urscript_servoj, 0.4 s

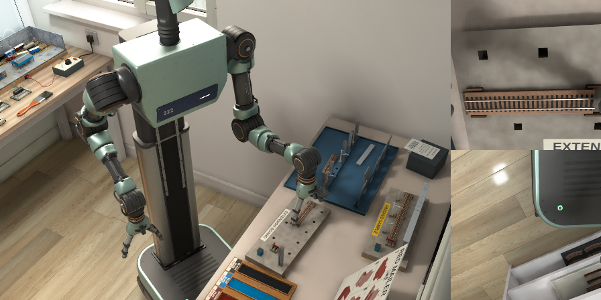R joints -49 1 107 0 -58 -90, 99 -241 670, 0 0 -100, -1 100 0, 126, tips 0 -75 146, 12 74 147, -12 74 147. L joints 4 0 101 -3 -104 102, 440 254 831, 2 6 -100, 22 -97 -6, 126, tips 0 73 145, 12 -71 147, -12 -72 147. Torso joints 782. Base. Camera 1314 -651 2139, -64 42 -64, 58 82 -4
servoj([-0.8527, 0.0111, 1.8613, 0.0059, -1.0118, -1.5745]) # right
rq_move(0) # right
set_thumb([0.000, -0.075, 0.146]) # right
set_index([0.012, 0.074, 0.147]) # right
set_middle([-0.012, 0.074, 0.147]) # right
servoj([0.0720, 0.0058, 1.7575, -0.0585, -1.8110, 1.7806]) # left
rq_move(0) # left
set_thumb([0.000, 0.073, 0.145]) # left
set_index([0.012, -0.071, 0.147]) # left
set_middle([-0.012, -0.072, 0.147]) # left
set_torso([0.782])
set_base([0.000, 0.000, 0.0000])

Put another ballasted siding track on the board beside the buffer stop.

servoj([0.0923, 0.0035, 1.8227, -0.0619, -1.8979, 1.7745]) # left
set_thumb([0.000, 0.072, 0.146]) # left
set_base([0.000, 0.000, 0.0002])
